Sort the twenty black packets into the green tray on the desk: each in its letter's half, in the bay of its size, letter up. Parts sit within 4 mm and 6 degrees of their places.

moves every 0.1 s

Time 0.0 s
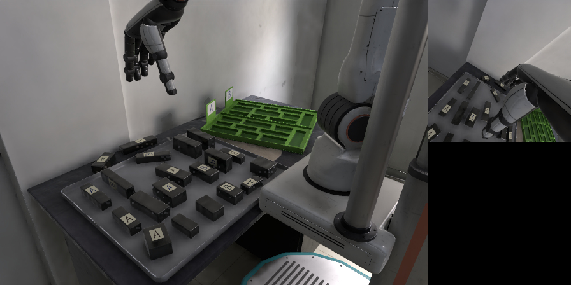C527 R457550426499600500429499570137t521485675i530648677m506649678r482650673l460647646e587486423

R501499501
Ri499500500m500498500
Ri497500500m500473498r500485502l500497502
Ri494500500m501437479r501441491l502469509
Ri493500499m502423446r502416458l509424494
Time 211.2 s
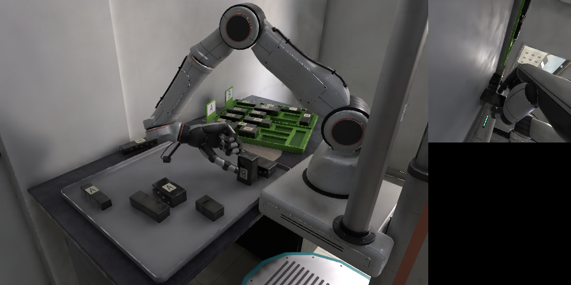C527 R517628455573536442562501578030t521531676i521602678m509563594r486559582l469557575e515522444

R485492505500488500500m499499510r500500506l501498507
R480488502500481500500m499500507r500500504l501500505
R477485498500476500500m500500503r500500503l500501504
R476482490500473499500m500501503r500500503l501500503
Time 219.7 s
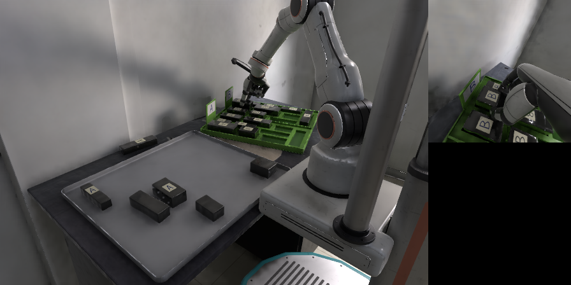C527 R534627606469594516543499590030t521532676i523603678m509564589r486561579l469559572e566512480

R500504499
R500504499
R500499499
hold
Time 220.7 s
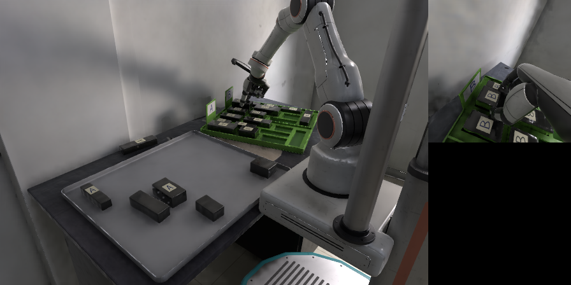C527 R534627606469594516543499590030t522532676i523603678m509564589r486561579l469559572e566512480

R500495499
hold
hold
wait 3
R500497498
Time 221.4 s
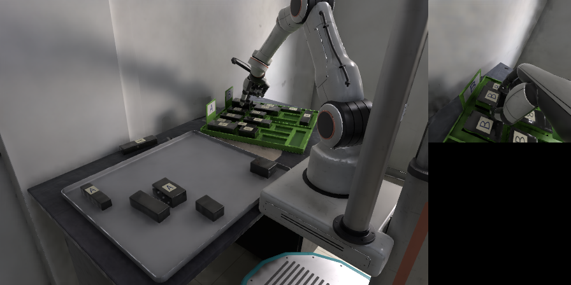C527 R534627606469594516543499590030t522532676i523603678m509564589r486561579l469559572e566512480

hold
Rt504532492i502470492
hold
hold
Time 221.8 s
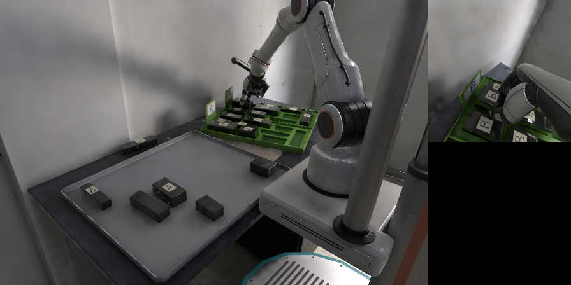C527 R534626605469594516543499590030t523532677i520603678m509564589r486561579l469559572e566511480

R501499499t504530492i504471493
R501500498500499500500t503529492i504472493
R501501498t502528493i504473494
R500503498
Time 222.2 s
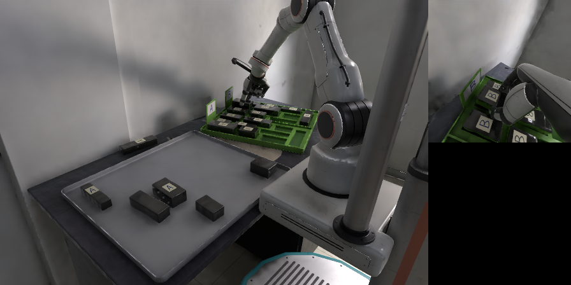C527 R534627605469594516543499590030t523532677i520603678m509564589r486561579l469559572e566511480

R500504499t501527493i504474494
R500504499t501526493i504475494
R500498499t501525494
Rt500525494
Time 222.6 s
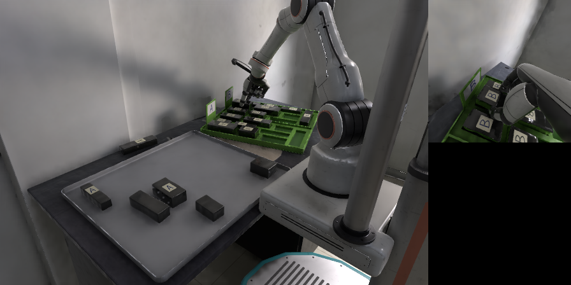C527 R534627605469594516543499590030t523532676i521603678m509564589r486561579l469559572e566512480

hold
hold
R501498499
hold
R501498499t501528493i504472493
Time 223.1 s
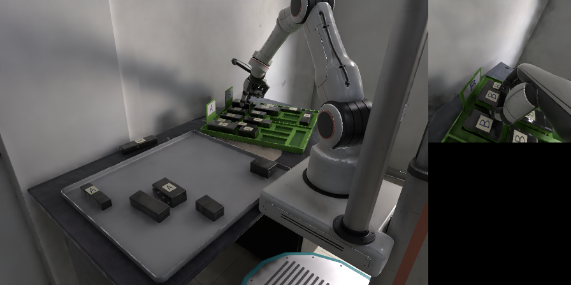C527 R534627605469594516543499590030t522532676i521603678m509564589r486561579l469559572e566512480

R500495499
R500494499
hold
hold
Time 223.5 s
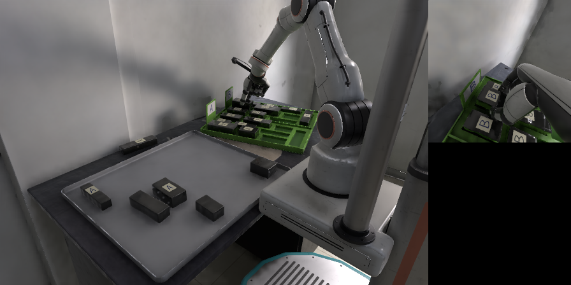C527 R534626605469594516543499590030t522532676i521603678m509564589r486561579l469559572e566511480

hold
hold
R500499499501498500500
R499501499
R500503499
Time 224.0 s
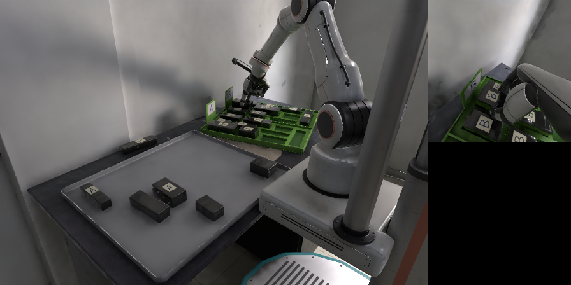C527 R534627605469594516541498591030t522532676i521603678m509564589r486561579l469559572e566511480

R500504499
R500504499
R500503499
hold
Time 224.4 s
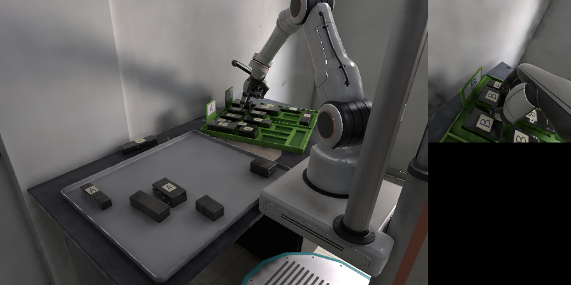C527 R534629605469594516541498591030t522532676i521603678m509564589r486561579l469559572e566512481

hold
R501499500t500522495i503478495
R502499501t500508499i501491499
Rt500499500i500501500
R501498500
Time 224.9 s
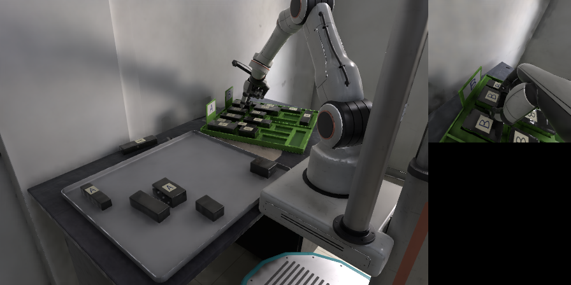C527 R534629606469594516541498591033t521530677i521604678m509564589r486561579l469559572e566512481

R500494500t501499500i500502500
R500490498500499499500t500499500i500502500
R497482492500496498500t500496500i500504500
R493477484499493498500t500495500i500503500m500499503r500499502l500499502
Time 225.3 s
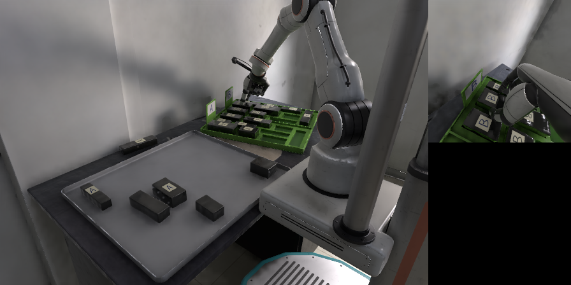C527 R534624604470594515538497593037t521528677i521608678m509564589r486561579l469559572e567510479

R486474473499488497500t500496500i500501500m500499508r500500505
R481475463498483495500m500499508r500497508l501497507
R478478457498481494500m500500509r500499504l501499504
R476481454498479495500m500499508r500496506l501498507
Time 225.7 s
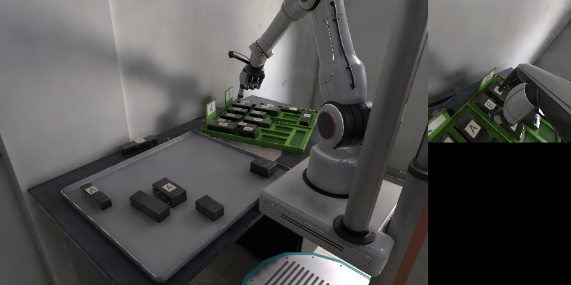C527 R526614588475597507514497599039t522525677i521608678m509563599r486559586l469557578e568502467

R475484452498478495500m500499507r500498507l501499506
R474484450498477495500
R475484450499477496500m500500502r500500503
R473485447499476497500r500500501l500500501
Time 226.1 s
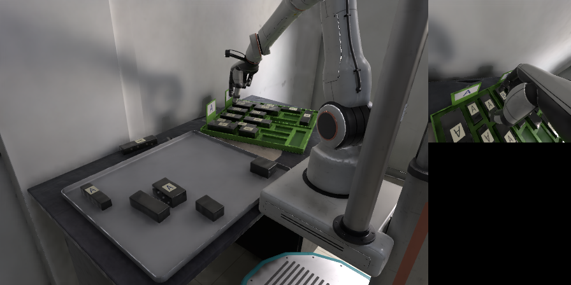C527 R516608567482598500481497598039t522525677i521608678m509562605r486557593l470556584e570495454

R473487446499476497500
R471487443499474497500
R471488440499473498500
R471490440499473499500
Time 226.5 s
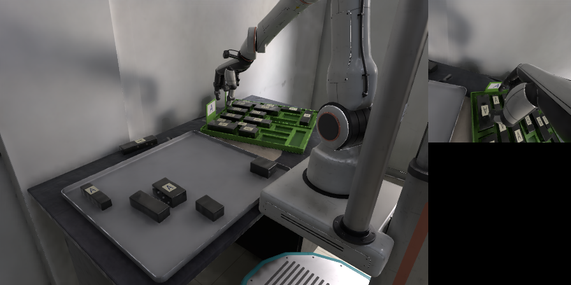C527 R504603542489599496446498584039t522525677i521608678m509562605r486557593l469555584e573491440

R471491440498473500500
R470493439498472500500
R470495438497472501500
R471497439496473502500
